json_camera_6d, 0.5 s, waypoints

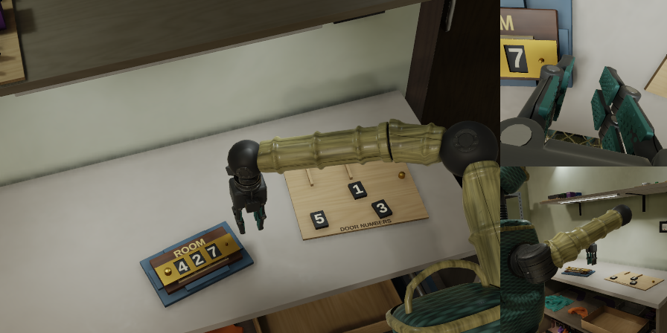R -2 133 1915, 2 65 76, 97 -21 15, 33. Camera 2471, -3 -65 -76
{"arm": {"position": [-0.002, 0.133, 1.915], "rotation": [-0.253, -0.733, 0.632, 0.967, -0.209, 0.146], "gripper": 0.033}}

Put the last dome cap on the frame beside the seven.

{"arm": {"position": [0.177, 0.064, 1.978], "rotation": [-0.257, -0.730, 0.633, 0.966, -0.216, 0.143], "gripper": 0.033}}
